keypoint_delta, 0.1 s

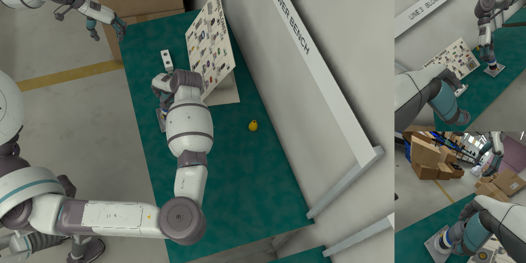R -144 1180 748, 0 100 1, -64 -1 77, 62, tips 21 17 153, 30 99 155, 6 99 155. L -366 1066 966, 0 100 -1, -100 0 -4, 69, tips 22 -13 154, 30 -103 155, 6 -103 155. Base. Camera 1340, -2 89 46, 100 2 0

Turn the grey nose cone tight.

R500500500497500503503500496t500502500i500499500m500499500 L500500500496500500504500500t500500500i500500500m500500500 B500500500
